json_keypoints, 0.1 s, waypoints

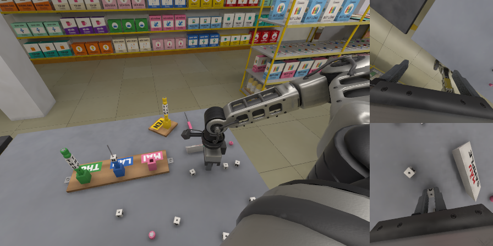R 313 -331 14, 0 0 -100, 76 -66 0, 15. L 385 371 202, 0 0 -100, 0 -100 0, 110. Base. Camera 106 -53 499, 59 -48 -65, -63 -78 0
{"right": {"points": [312.4, -331.2, 133.6, 299.4, -319.9, 13.5, 326.0, -343.0, 13.6]}, "left": {"points": [384.9, 371.1, 322.0, 385.0, 306.1, 202.0, 384.8, 436.1, 202.0]}, "base": [0.0, 0.0, 0.000]}

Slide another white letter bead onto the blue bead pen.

{"right": {"points": [317.9, -321.4, 150.5, 310.6, -315.1, 30.5, 325.8, -328.3, 30.6]}, "left": {"points": [384.6, 370.5, 322.4, 384.6, 305.4, 202.5, 384.4, 435.4, 202.4]}, "base": [0.2, -0.2, -0.001]}
